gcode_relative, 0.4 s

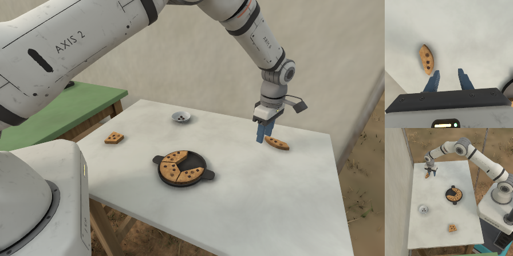R 716 81 62, 0 0 -100, -95 -31 0, 44. Base. Camera 270 -317 469, 34 76 -56, 90 -43 -3

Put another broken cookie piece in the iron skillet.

G91 G1 X50.9 Y-6.1 Z-12.2 A-0.2 B-0.1 C2.6 S44.3
